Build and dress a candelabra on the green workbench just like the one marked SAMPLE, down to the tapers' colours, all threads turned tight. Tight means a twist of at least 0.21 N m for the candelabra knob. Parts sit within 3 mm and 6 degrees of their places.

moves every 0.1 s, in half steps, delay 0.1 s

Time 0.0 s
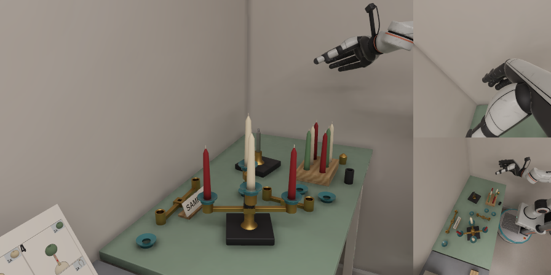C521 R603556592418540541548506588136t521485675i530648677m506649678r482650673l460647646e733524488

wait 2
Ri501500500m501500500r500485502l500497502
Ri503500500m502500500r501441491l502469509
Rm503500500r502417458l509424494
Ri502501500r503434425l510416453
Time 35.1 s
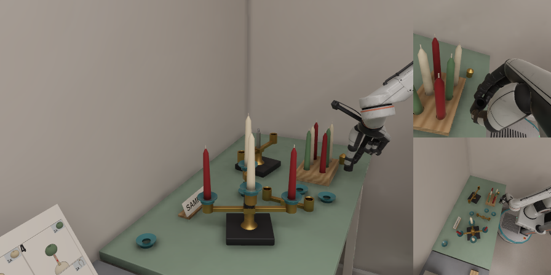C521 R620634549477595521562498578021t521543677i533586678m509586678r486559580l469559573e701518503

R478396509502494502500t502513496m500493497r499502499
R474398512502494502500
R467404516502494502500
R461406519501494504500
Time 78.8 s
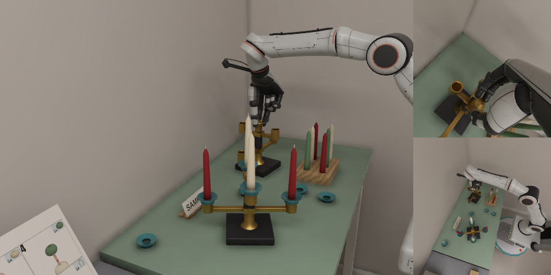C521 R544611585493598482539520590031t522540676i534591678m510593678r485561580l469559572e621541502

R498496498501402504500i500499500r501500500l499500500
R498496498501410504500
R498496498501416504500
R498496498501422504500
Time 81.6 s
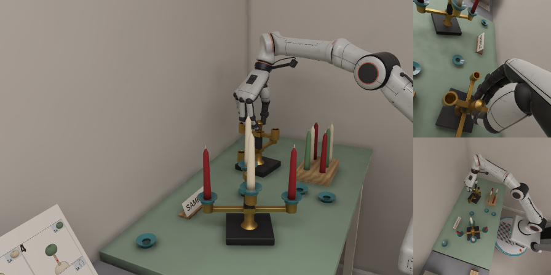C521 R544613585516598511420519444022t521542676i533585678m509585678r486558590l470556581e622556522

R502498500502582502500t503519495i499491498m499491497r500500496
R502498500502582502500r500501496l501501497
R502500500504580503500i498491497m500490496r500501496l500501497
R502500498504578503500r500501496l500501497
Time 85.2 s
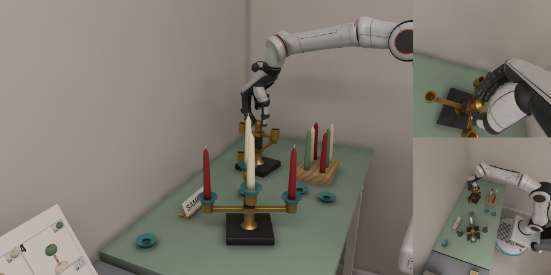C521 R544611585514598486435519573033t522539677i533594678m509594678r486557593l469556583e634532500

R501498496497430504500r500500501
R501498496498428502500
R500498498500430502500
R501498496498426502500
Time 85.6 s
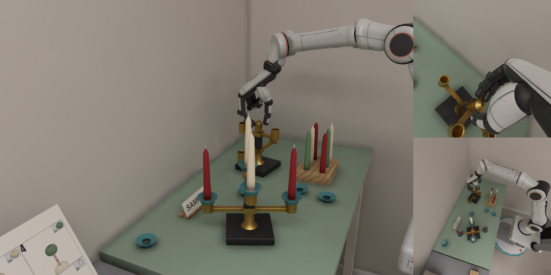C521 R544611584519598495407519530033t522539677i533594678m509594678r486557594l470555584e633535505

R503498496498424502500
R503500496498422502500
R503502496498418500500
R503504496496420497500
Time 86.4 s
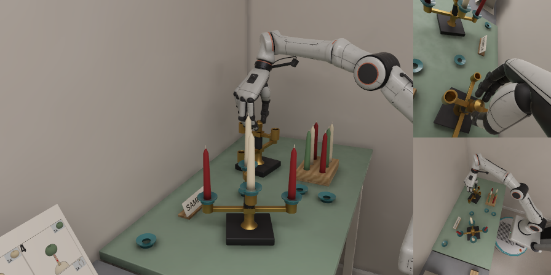C521 R544612585512598514429518432032t522540677i533593678m509593678r486557594l470555584e622556522

R503502496498498498500t499499500i500495500m500496500
Ri500495500m500496500
Ri500495500m500496500
Ri500495500m500496500
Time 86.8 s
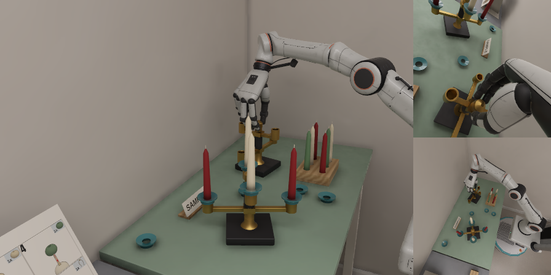C521 R544613584512598514431518430026t521539677i534586678m509587678r486557594l470555584e620560524

Ri500501500m500496500
R502500500500516500500m500495500
R502500500500536500500t501507499i499495499m500499499r500500499
R502498500500558500500t501514497i499492498m500497498r500500496l500501497
R502498502502576500500t503520495i499490497m500493496l501500496
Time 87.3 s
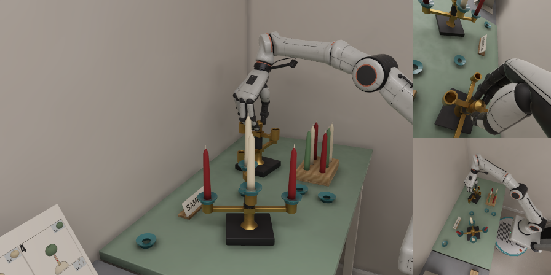C521 R544613584515598511423519439024t520539677i534585678m509584678r486557594l470555584e622556522

R502498502502584502500t504520495i498490497m500491496r500500496l501501496
R502498502502584502500i498490497r500500496l501501496
R504498501504580503500r500500496
R504498499504576503500t504518495r500501496l500501497
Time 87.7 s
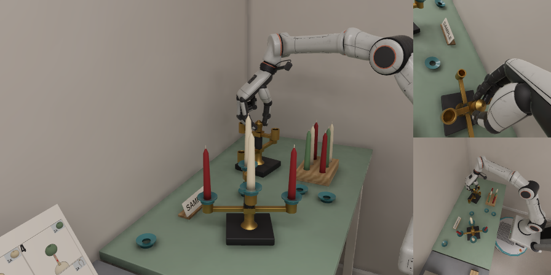C521 R544613585519598500402519492021t520542676i534584678m509585678r486557588l470557579e629542513

R504498499504574503500r500501496l500501497
R504498499502572500500
R505498497502570498500t505517495m499490496r500501496l500501497
R505498497502572498500
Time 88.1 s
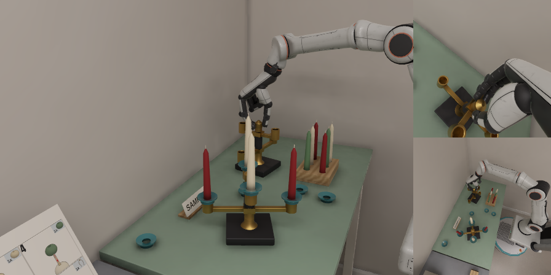C521 R544613585516598490413519545021t520543676i534584679m509586678r486558583l470558575e634534504

R505498495502570498500
R505498495502570498500i498488496r499502498l500501499
R503498494500572498500
R503498494500574498500
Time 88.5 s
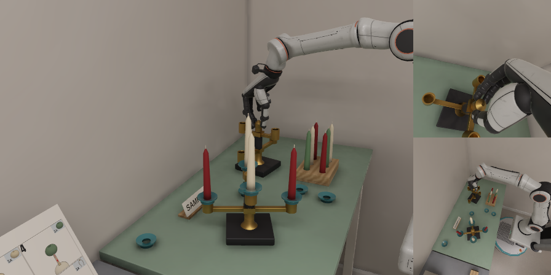C521 R544613585509598484448518583021t521543676i534585679m508586678r486559580l469559573e634532499

R503498492500582498500
R503498492498590498500
R503498492498598498500
R503498490499600496500
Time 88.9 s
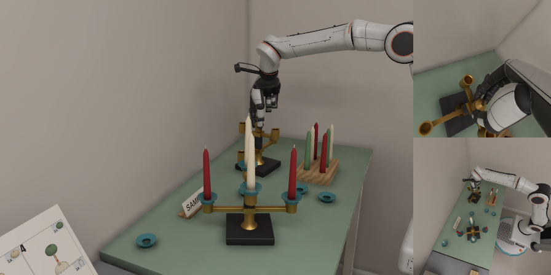C521 R545613586497598481506519598021t521543676i535585679m508586678r486560580l469560572e629534498

R501498490496598497500
R499498490496594497500
R499498490496582497500
R499498490496564499500t502514496i497489496m500491496r500501500
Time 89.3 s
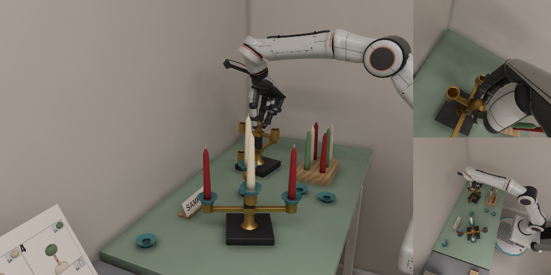C521 R545613585485598488570519569021t522543676i535585679m508586678r486560580l469560572e617545504

R497496492496538499500t501506498i499495498m500496498
Rt500499500i501500500m499500500r500499500
R497492493498486502500i500501500m500501500r500499500
R499490496498462502500t500498500m500501500
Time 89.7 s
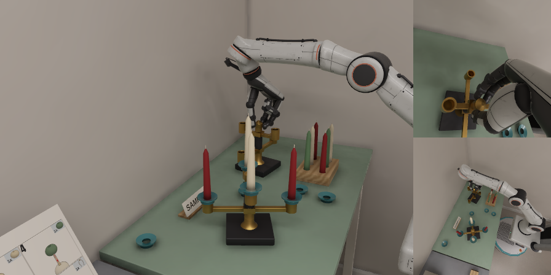C521 R545613585483598493588519543023t522543676i535587679m508588678r486560580l469560572e611554509

R498488498498438500500t500497500i499500499m500501499
R496488499500418500500t500495500i499501499m500502499
R496490499500406502500i499506499m500505500r500500505l501497504
R496492497500400502500t500500501i499505499m501505500r500499505l500498504
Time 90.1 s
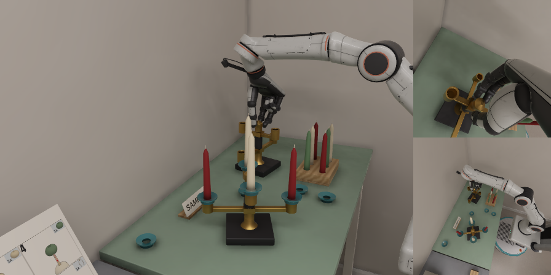C521 R544612585488598485563519576030t521539676i535590679m508591678r486560580l469560572e618544504

R498494500502400502500i499503499r500498510l501498507
R498496500501402504500i499500500m501500500l501499504
R498496498501410504500i500499500m500499500r500499506
R500496498501416504500r500500503l500500502
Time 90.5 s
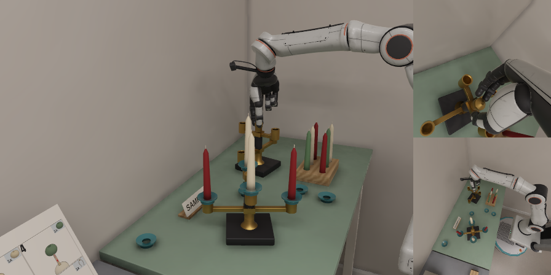C521 R544611584502598480495520598035t521539677i534595678m509595678r486557590l469557580e629534499

R500496498501424504500i500499500r500500502l500500502
R500496498501426504500m500499500r500500502l500500502
R500496498501428504500l500500502
R500498498499430504500
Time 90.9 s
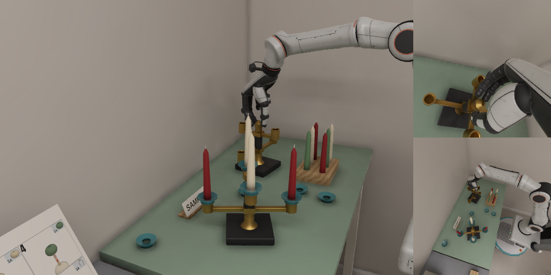C521 R544611584513598485440520578033t522539677i534594678m509594678r486557593l469556582e634532500

R500498498497430504500l501499502
R498498498497428504500
R501498496500428502500
R501498496500428502500
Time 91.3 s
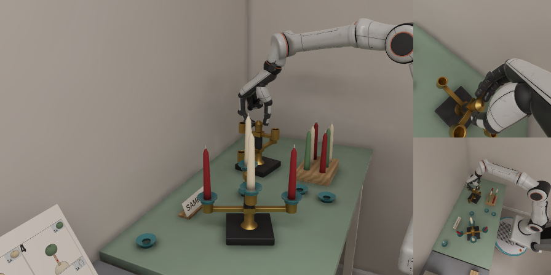C521 R544611584518598493409519536033t522539677i534594678m509594678r486557594l470556584e633535505

R503498496498424502500
R503500496496422499500
R503502496496420499500
R503502496498418500500
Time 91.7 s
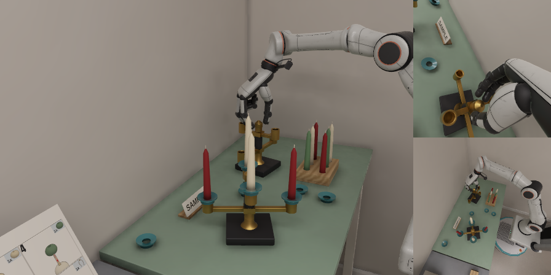C521 R544611584518598505403519482033t522539677i534594678m509594678r486557594l470555584e629542513

R503504496498426500500
R503508494496440499500t500502500m500499500
R503508494496464497500t500506500i500496500m500495500
R503506496t500501500m500495500
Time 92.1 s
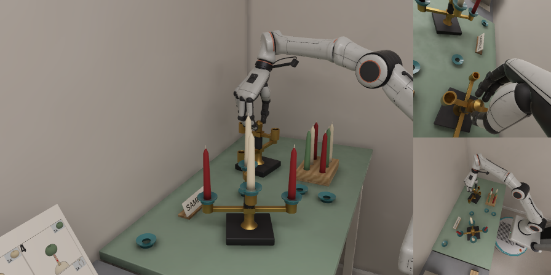C521 R544612585512598514426518435033t522539677i534594678m509593678r486557594l470555584e622556522

R501502496498498498500i500495500m500495500
Ri500495500m500495500
Ri500495500m500495500
Ri500495500m500495500
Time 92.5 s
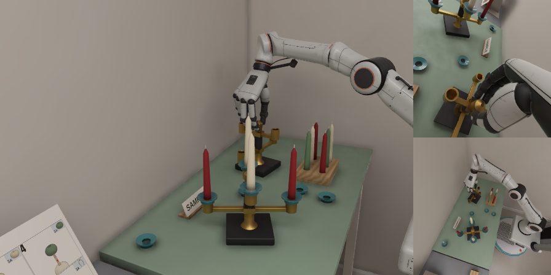C521 R544613584513598514431519430026t521539677i534588678m509587678r486557594l470555584e620560524

Ri500495500m500500499
R502498500500514500500t500508498i500498499m500497498r500500499
R502500500500536500500t501516496i499496498m499494497r500500496l500501497
R502498502500558500500t502521495i498493497m499491497l501500496
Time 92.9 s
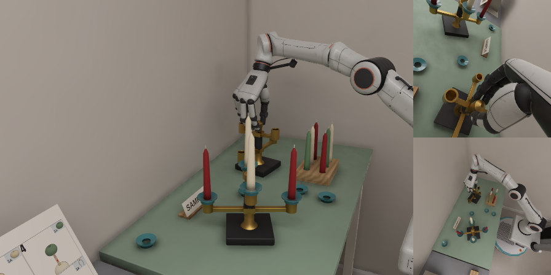C521 R544613584514598513428519433024t521539677i534584678m509585678r486557594l470555584e620559523

R502498502502576502500t503521494i498492497m499490496r500500496l501501496
R502498500502584502500r500500496l501501496
R502498500502584502500r500500496
R502498500502580502500t504519495i499491497r500501496l500501497
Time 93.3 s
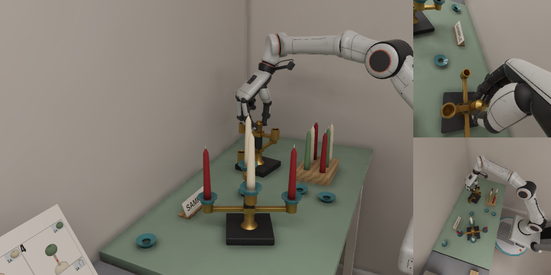C521 R544613585519598504405519477021t520542676i533585678m508585678r486557588l470557579e628545515

R502498498504576503500r499501496l500501497
R505498497504572501500
R505498497502570500500r500501496l500501497
R503498496502570500500
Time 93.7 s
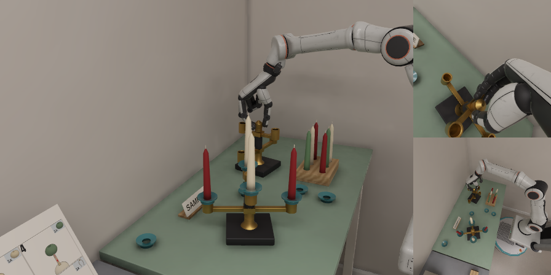C521 R544613585517598493408519534021t521543676i534585678m508585678r486557584l470558575e633536506

R503498494502570500500
R503498494502570498500r499502498l500501499
R503498494500572498500
R503498494500572498500
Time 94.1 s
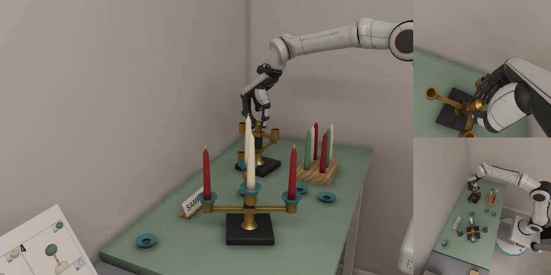C521 R544613585511598485437519576021t521543676i534585678m508585678r486559580l469559573e634532500

R503498492500574498500
R503498492500582498500
R501498492498588498500
R501498492498596498500t502517495i497489496r500502499
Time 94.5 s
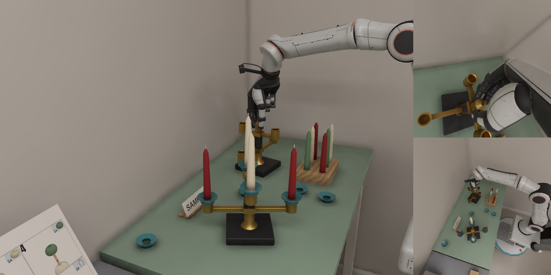C521 R545613585500598481489519598021t521544676i534586678m508586678r486560580l469560573e631533498

R501498490498598498500
R501498490498598498500
R499498490496596497500
R499498490496582497500
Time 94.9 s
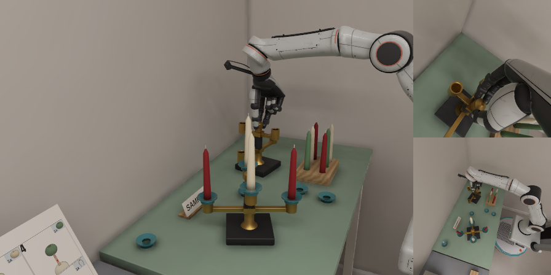C521 R545613585487598486556519580021t522544676i534586678m508586678r486561579l469560572e621541502

R497498492496562499500t501515496i498489497m500490496
R497498492496538499500t500507499i499495499m500495499
R497496493t500499500i500500499m500499500
R497494493498486500500t500499500i500501500m500501500
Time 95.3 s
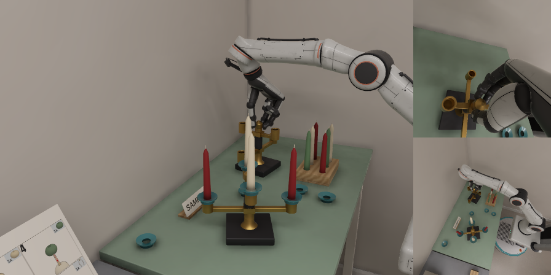C521 R545613585483598493588519544021t522544677i534587678m508586678r486561579l469560572e612553508

R497490495498462502500t500498499i500501499m500501499
R498488498498436502500t500497500i499501500m500501499
R498488500500416502500t500496500i499501499m500502499
R496488499502402502500t500498500m500502499
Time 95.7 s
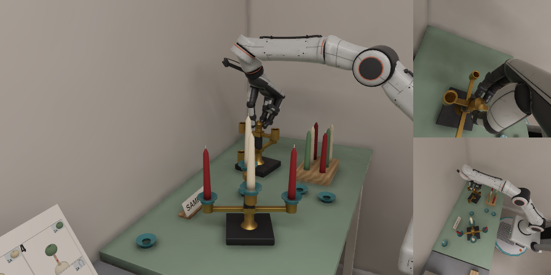C521 R545613585486598487574519564028t522541676i534591678m508589679r486561579l469560572e615548506

R496492499502400502500i500500499m500502499
R496496499502402502500
R496496499501404504500
R498494498501408504500
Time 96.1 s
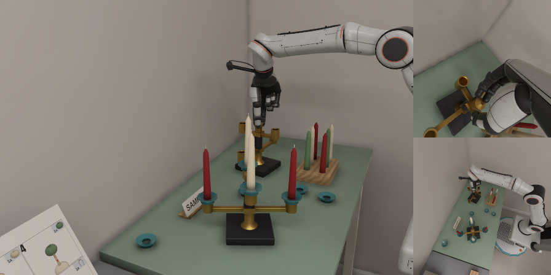C521 R544612585499598480511520597031t522540676i534592677m508592677r486561579l469560572e627536500

R498494498501418504500m500499500
R498496498501422504500
R498498498501426504500
R500496498501428504500m500498500r501500500l499500500
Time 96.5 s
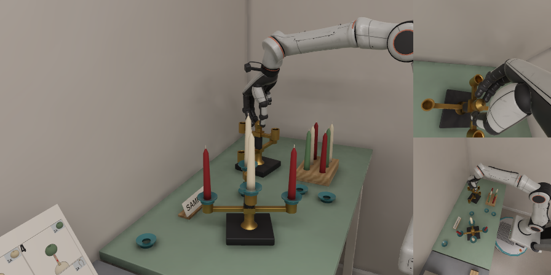C521 R544611584511598483450520584031t522540676i534592677m508593678r486561579l469560572e633532499

R500496498499430504500m500499500
R502498498497430504500i500501500m500501500r500499501l500499501
R501498496497430504500r499499502
R501498496500430502500m501502500r500496504l502498505
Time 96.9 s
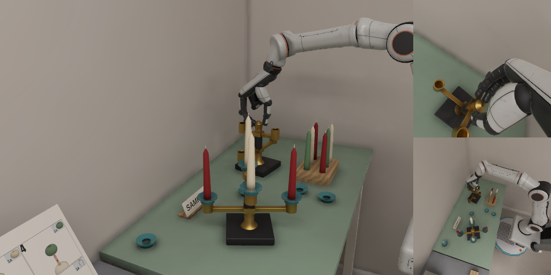C521 R544611584517598491414519547031t522540676i534592677m508592678r487561579l468559573e634534503

R501498496500426502500r500498508l502497507
R501500496498424502500r500499506l501499504
R503500496496420499500r499499503l500500502
R503500496496418499500r499500503l500500502
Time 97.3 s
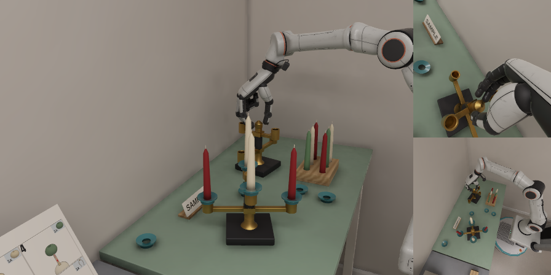C521 R544611584519598502402519495032t522540676i534593677m509593678r486558587l469557579e631540511

R503502496498418500500r500500503
R503506496498430500500r500500503l500500502
R503508496496442497500m500499500r500499504l501499504
R503508496496464497500t500499500i500497500m500496500
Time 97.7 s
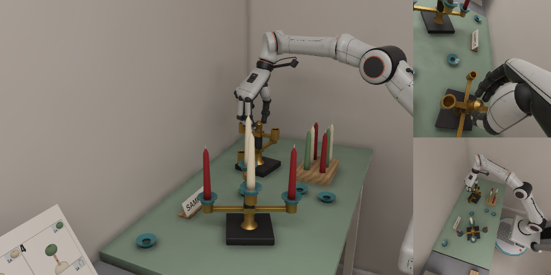C521 R544612585514598513421519442032t522539676i534593677m509593678r486557590l469557581e623553520

Rm500496500r500500502
R503500496m500495500
Rt500499500i500497500m500495500
Rm500495500
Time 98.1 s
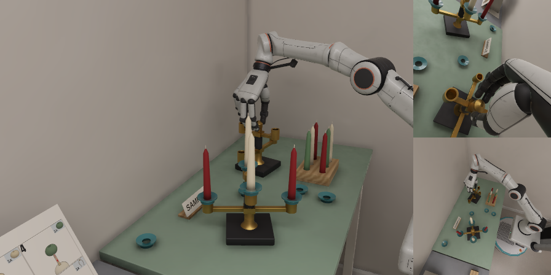C521 R544613584512598514431519430030t522538676i534590677m509589678r486557594l470555585e620560524

Ri500497500m500495500
Ri500497500m500495500
R502500498500518500500i500497501m500501500
R502500500500540500500i500497500
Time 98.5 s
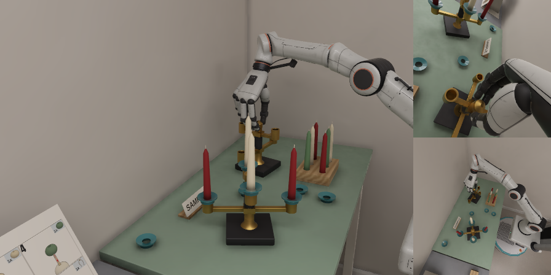C521 R544613584513598514431519430026t521537676i534587677m509584678r486557594l470556585e620560524

R502498502500560500500i500496500
R502498502502574502500i500495500
R502498502504582503500t500504500i500499500m500497499
R502496502504584503500t501511498i499497498m500494497r500501497l500500497
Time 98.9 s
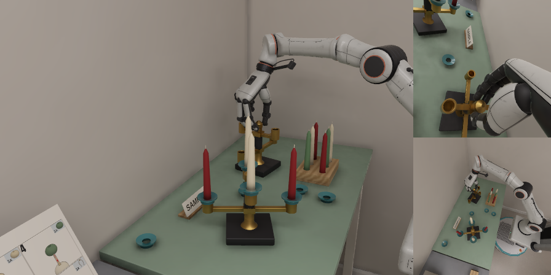C521 R544614584519598506409519463026t521537676i534583678m509586678r486557594l470556585e626548518

R503498505504582503500t501517496i498494497m499490496r500500496l501500496
R504496503504576503500t501517496i498493497m499489496r500500496l501501496
R504496503504572503500t501515496r500500496l501501496
R504496503504570503500r500500496l501501496
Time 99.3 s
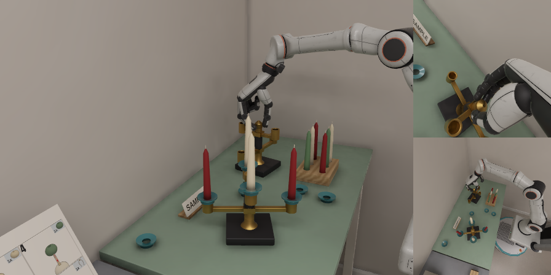C521 R544614584519598494404520522021t522542676i533583677m509587678r486557590l470556581e632537508

R506496501504570501500r500501496
R506496499502570500500t500514496m500488495r500501496l500501497
R506496499502570500500
R506496499502572498500r499501496l500501497
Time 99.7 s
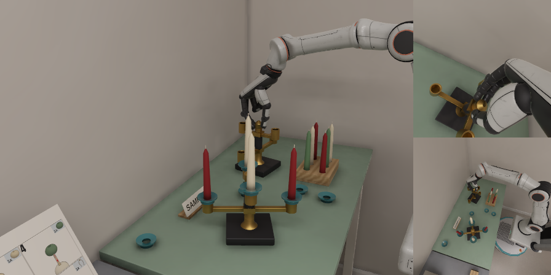C521 R544614585513598486429519567021t522543676i533583677m509588679r486558585l470557576e634532501

R507496497500572498500
R507496495500576498500t500512497r500501497l500501498
R507496495501584496500
R507496493499592496500i498491497r500502499l500501499
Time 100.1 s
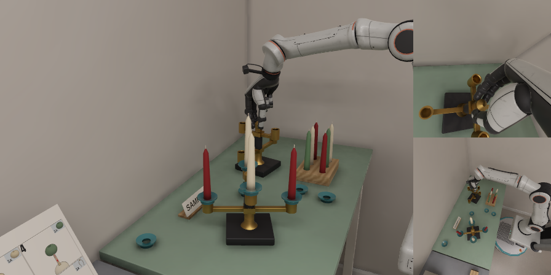C521 R544614585503598482474519595021t522544675i534584678m509588679r486559581l469559573e632532498

R507498493498596498500
R507496491498600498500
R506496489498598498500
R504498488496594497500
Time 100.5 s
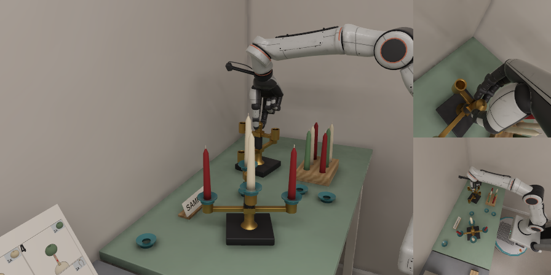C521 R544614586490598484543519588021t523544676i534584678m509588679r486560580l469560572e623538501

R502496488496578497500t497512497r499501499
R502496488496562499500t497510497i499492497m499488495
R500496488496536499500t499504499i499497499m500495498r500500499
R499494490t501500500i500501500m500501500r501499500
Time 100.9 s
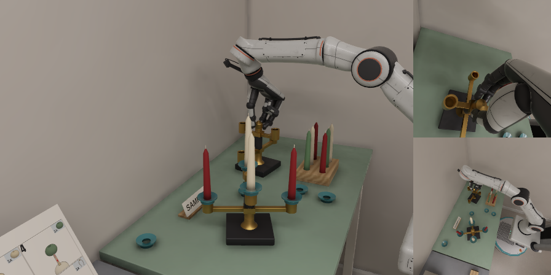C521 R545614586482598493585519549021t523544676i534584678m509588679r485561580l469560572e613551507

R499492490496484499500t500499500m500501500
R499490494498460500500t500498500i499500500m500501500
R499488496498434500500t500497500i499500499m500501499
R496488497500414500500t500496500i499500499m500502499
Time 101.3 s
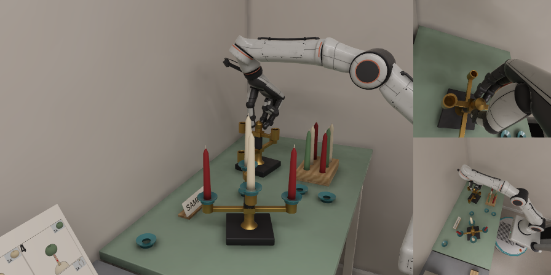C521 R544613585484598490581519555026t524543676i535590679m510591679r486560580l469560572e613550507

R496490499500402502500t500499500m500502500
R496492497500400502500t500501500i499498499m500502500
R496496497501400504500
R496496497501404504500
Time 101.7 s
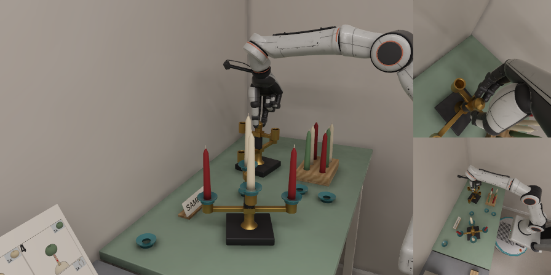C521 R544612585496598480527520594031t524540676i534591678m510594679r486560580l469560572e624538501

R498496498501410504500i500497499m500499500
R498496498501420504500
R500496498501424504500
R500498498501426504500
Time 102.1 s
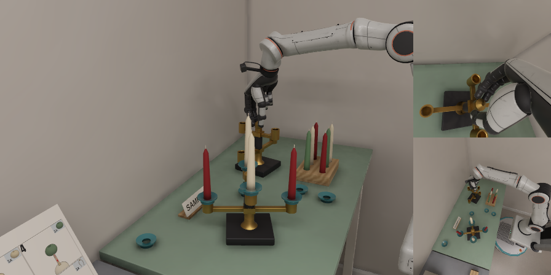C521 R544612584509598482462520590029t524541676i534589677m509594679r486560580l469560572e632533499

R500498498499430504500i500501501
R501496496499430504500
R501498496499430504500t499499500i500505500m500501499r500497504l501498505
R501498496499428504500t498499500i500504500r499498509l500498504
